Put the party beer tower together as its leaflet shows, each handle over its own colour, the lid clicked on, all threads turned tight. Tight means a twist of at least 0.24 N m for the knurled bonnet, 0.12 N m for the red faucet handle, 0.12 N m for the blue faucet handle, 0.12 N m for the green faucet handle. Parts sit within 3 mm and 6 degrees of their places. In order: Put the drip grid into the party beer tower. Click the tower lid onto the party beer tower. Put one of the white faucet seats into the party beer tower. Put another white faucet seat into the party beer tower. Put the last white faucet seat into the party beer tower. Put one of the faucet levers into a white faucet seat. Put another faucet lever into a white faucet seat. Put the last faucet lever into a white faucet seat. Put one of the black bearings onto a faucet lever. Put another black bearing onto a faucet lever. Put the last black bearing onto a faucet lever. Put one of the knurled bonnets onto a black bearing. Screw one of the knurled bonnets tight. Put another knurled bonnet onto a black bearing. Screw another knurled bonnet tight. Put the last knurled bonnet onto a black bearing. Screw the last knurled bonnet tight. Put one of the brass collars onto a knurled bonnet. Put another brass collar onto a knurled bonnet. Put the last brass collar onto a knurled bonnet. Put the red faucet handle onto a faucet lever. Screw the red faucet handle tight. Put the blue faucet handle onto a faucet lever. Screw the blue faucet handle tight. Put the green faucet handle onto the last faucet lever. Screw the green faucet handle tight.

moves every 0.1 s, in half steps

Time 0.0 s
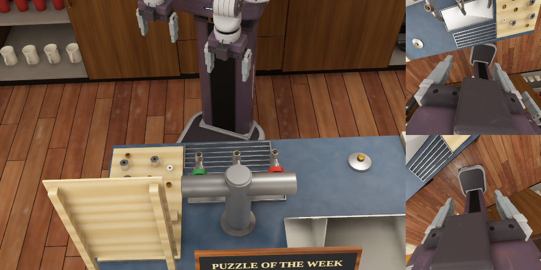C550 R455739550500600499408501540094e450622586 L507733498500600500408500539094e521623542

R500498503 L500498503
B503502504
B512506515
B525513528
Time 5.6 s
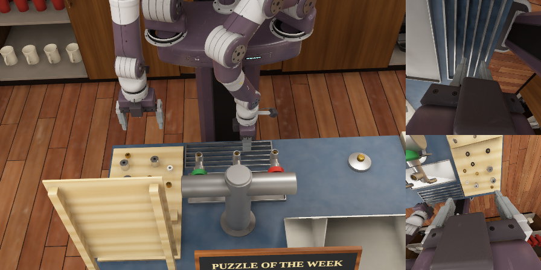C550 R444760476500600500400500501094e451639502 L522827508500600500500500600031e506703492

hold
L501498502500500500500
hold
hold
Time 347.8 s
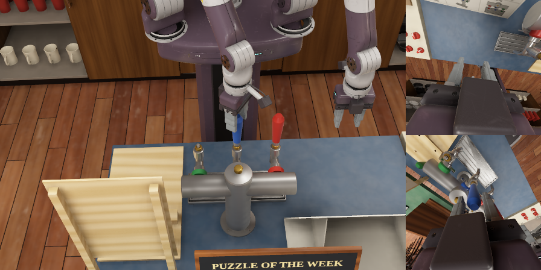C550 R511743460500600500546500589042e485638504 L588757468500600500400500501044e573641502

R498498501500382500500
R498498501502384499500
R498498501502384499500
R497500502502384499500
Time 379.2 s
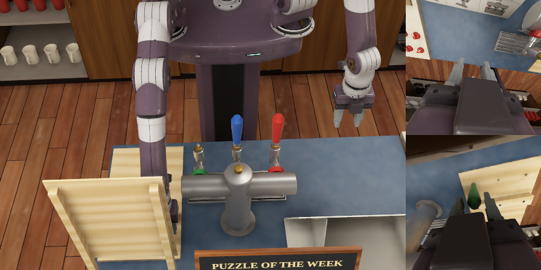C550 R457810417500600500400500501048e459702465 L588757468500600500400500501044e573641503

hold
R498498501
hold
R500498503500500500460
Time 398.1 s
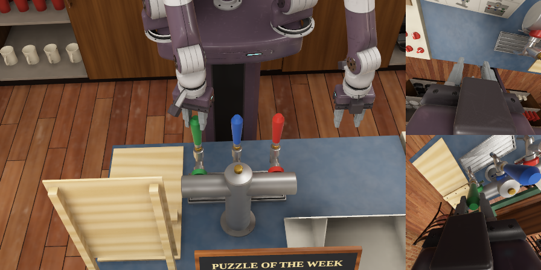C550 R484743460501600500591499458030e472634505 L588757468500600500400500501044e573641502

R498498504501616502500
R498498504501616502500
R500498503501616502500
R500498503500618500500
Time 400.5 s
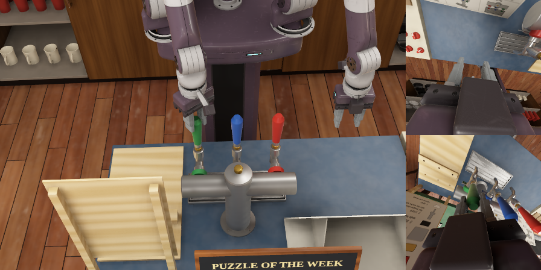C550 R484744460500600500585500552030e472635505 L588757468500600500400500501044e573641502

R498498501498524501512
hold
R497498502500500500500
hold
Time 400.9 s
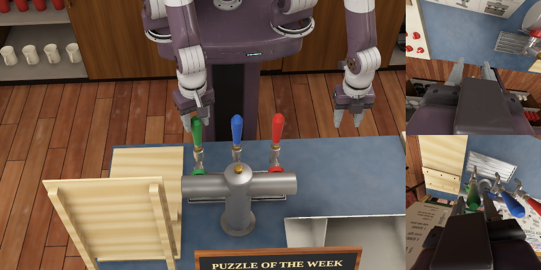C550 R484744460500600500590500543042e472635505 L588757468500600500400500501044e573641502

R500500503500492500500
R500500503500452500500
R498498501500408500500
R498498501499386498500
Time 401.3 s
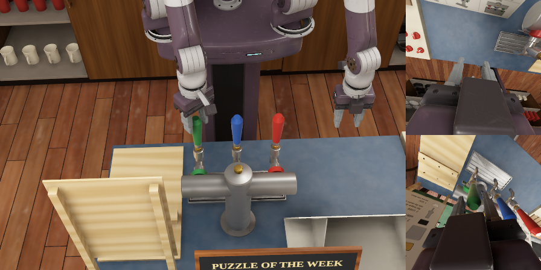C550 R484744460500600500570500572042e472635505 L588757468500600500400500501044e573641502

R500498503499382498500
R498500504502384499500
R497498502502384499500
R498498501500384500500
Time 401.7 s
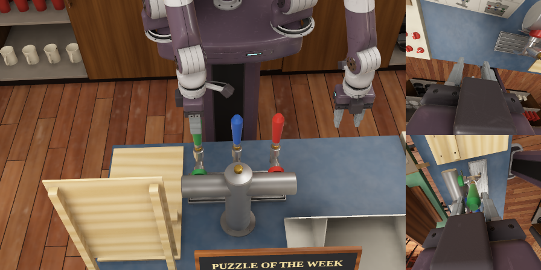C550 R484744460500600500488500599042e472635505 L588757468500600500400500501044e573641502

R498498501500384500500
R500500503502384499500
R500500503502384499500
R498498501500384500500
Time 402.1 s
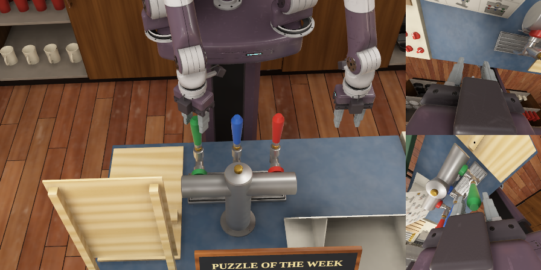C550 R484744460500600500416500554042e472635505 L588757468500600500400500501044e573641502

R498498501500384500500
R498498504502384499500
R498498504502384499500
R498498501500384500500
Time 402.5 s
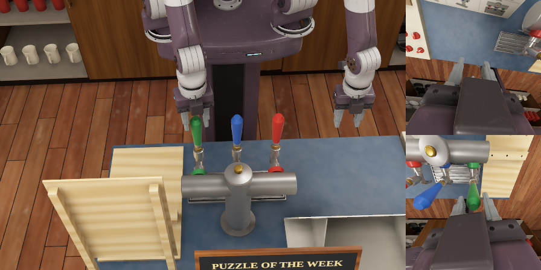C550 R484744460500600500405500469042e472634505 L588757468500600500400500501044e573641502

R498500501500384500500
R500500503500384500500
R500498503502384499500
R498498501502384499500
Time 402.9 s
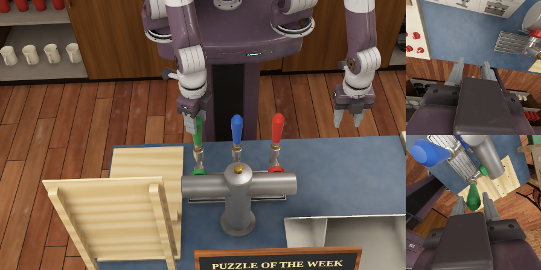C550 R484744460500600500464500407042e472634505 L588757468500600500400500501044e573641502

R498498501500384500500
R497498502499384498500
R498498504499384498500
R500500503500384500500
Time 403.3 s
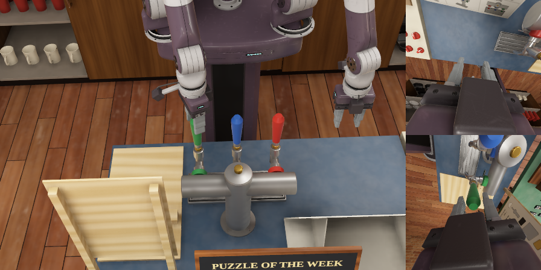C550 R484744460500600500549499413042e472634505 L588757468500600500400500501044e573641502

R498500501500384500500
R498498501502382499500
R500498503502392499500
R500498503500432500500
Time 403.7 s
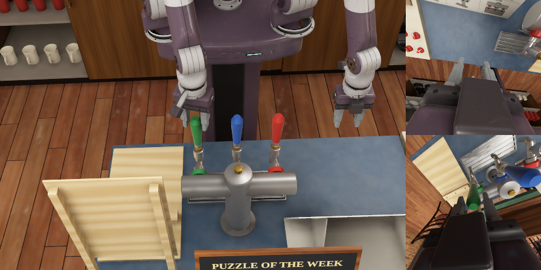C550 R484744460500600500598500481042e472635504 L588757468500600500400500501044e573641502

R498498501499474498460
R498498501499494498460
R498500501500500500469
hold
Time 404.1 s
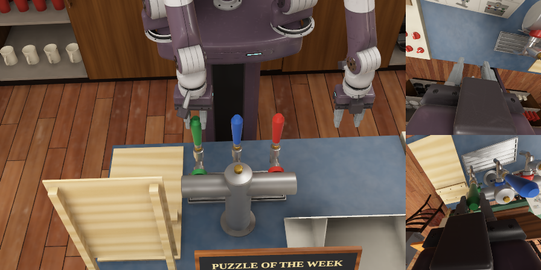C550 R484744460500600500600500492030e472634504 L588757468500600500400500501044e573641502

hold
hold
R498500504498550501500
R498500504498600501500
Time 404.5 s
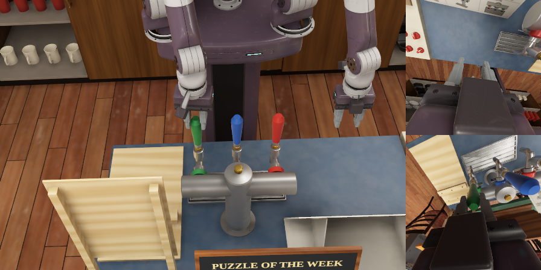C550 R484744460500600500597500477030e472634504 L588757468500600500400500501044e573641502

R498500504498616501500
R498500501500616500500
R498500501500616500500
R498500501500616500500
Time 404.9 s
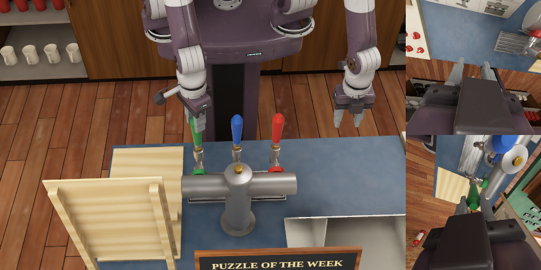C550 R484744460500600500544500410030e472635504 L588757468500600500400500501044e573641502

R500500503498616501500
R500500503498616501500
R498500501500616500500
R498500501500616500500
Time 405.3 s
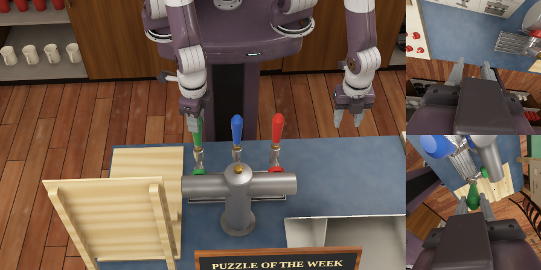C550 R484744460500600500459500409030e472635504 L588757468500600500400500501044e573641502

R498500501498616501500
R500500503498618501500
R497500502498618501500
R497500502498616501500
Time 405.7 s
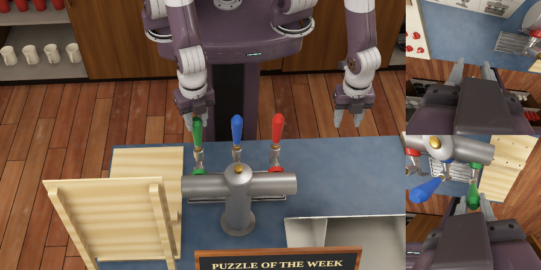C550 R484744460500600500403500474030e472635504 L588757468500600500400500501044e573641502

R497500502498616501500
R497500502498616501500
R497500502498616501500
R497500502498616501500
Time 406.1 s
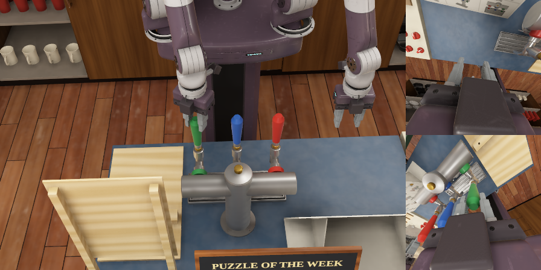C550 R484744460500600500418500558030e472635504 L588757468500600500400500501044e573641502

R500500503500618500500
R500500503500616500500
R498500504500616500500
R498500504498616501500
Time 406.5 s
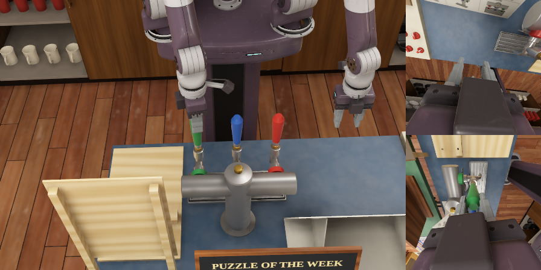C550 R484744460500600500493500600030e472635504 L588757468500600500400500501044e573641502

R500500503498618501500
R498500501500616500500
R498500501500616500500
R498500501500608500500
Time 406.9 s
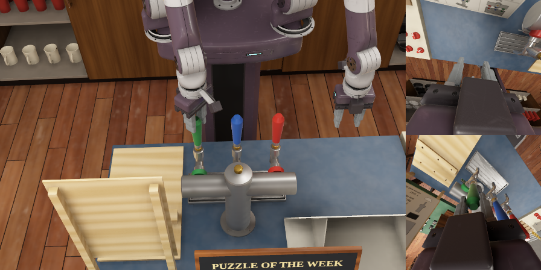C550 R484744460500600500573500568030e472635504 L588757468500600500400500501044e573641502

R498500501498568501500
R498498504498526501512
hold
hold
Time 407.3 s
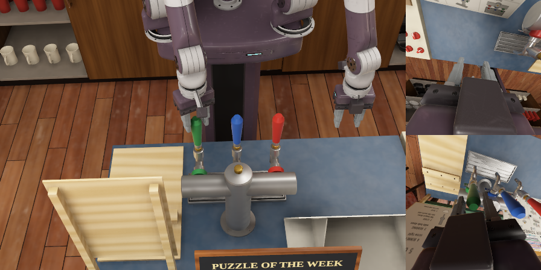C550 R484744460500600500591500542042e472635505 L588757468500600500400500501044e573641502

R498498501
R498500501500492500500
R498500501500454500500
R498498501500412500500
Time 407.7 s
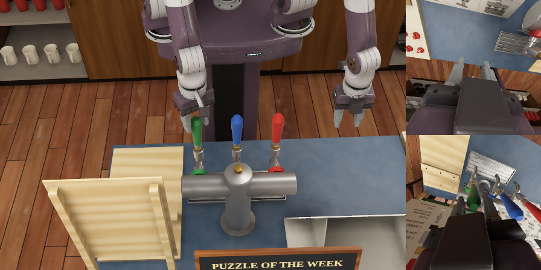C550 R484744460500600500583500555042e472635504 L588757468500600500400500501044e573641502

R500498503502392499500
R500498503502390499500
R498498501502390499500
R498498501500390500500
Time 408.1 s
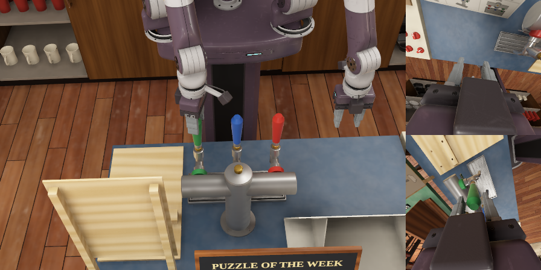C550 R484744460500600500516500599042e472635504 L588757468500600500400500501044e573641502

R498500501499390498500
R498500504500390497500
R498498504502390499500
R498498501500390500500
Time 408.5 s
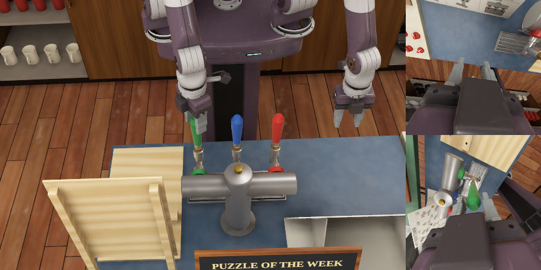C550 R484744460500600500437500578042e472635504 L588757468500600500400500501044e573641502

R498498501500390500500
R500498503500390500500
R500498503502390499500
R498500501502390499500
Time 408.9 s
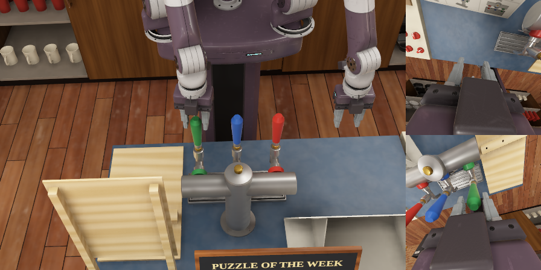C550 R484744460500600500400500506042e472635504 L588757468500600500400500501044e573641502

R498500501500390500500
R500498503500392500500
R498498504500392500500
R497498502500390500500
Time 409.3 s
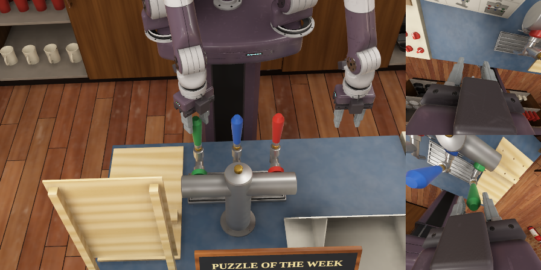C550 R484744460500600500428500430042e472635504 L588757468500600500400500501044e573641502

R498500501500390500500
R498500501500398500500
R500498503500434500500
R500498503500476500460
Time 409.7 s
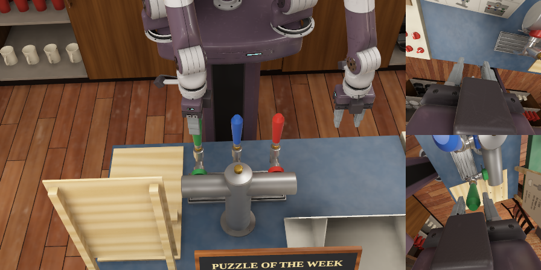C550 R484744460500600500490500401042e472635504 L588757468500600500400500501044e573641502

R498498501500496500460
R498498501500500500469
hold
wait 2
R498498504500544500500
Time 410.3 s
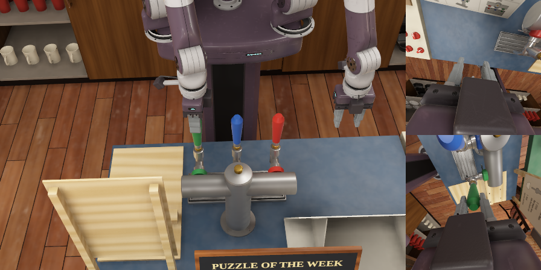C550 R484744460500600500492500400030e472635504 L588757468500600500400500501044e573641502

R498498504500588500500
R500500503500604500500
R498500501500604500500
R498498501500606500500
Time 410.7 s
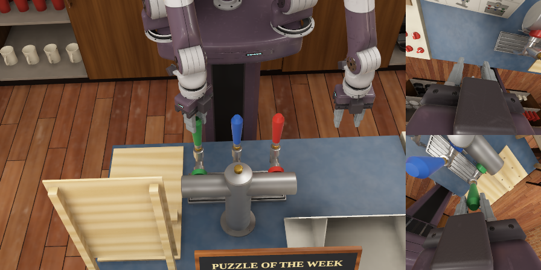C550 R484744460500600500428500431030e472635504 L588757468500600500400500501044e573641502

R500498503498606501500
R500498503498604501500
R497498502498604501500
R497498502500606500500
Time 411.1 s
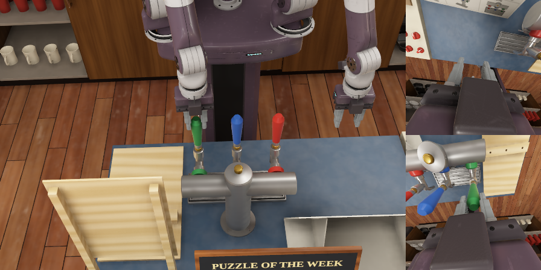C550 R484744460500600500400500503030e472635504 L588757468500600500400500501044e573641502

R497500502500606500500
R498500501498604501500
R500498503498604501500
R498498504500606500500
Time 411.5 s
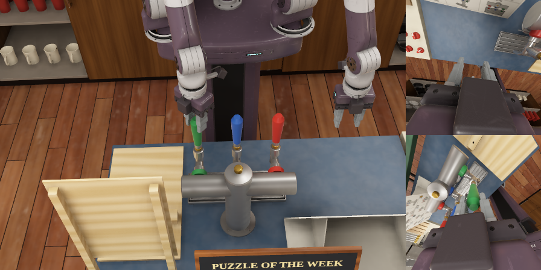C550 R484744460500600499433501574030e472635504 L588757468500600500400500501044e573641502

R497498502500606500500
R498500501500606500500
R500500503501602502500
R500498503498588501500
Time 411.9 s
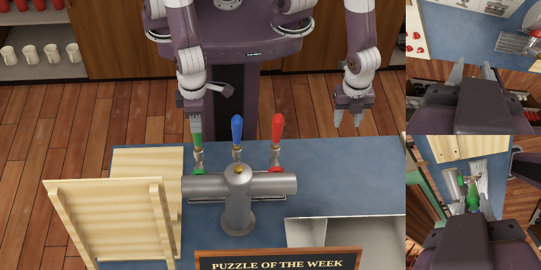C550 R484744460500600500506500600030e472635504 L588757468500600500400500501044e573641502

R498498504500570500500
R498498501500550500500
R498498501500534500500
R500498503500518500500
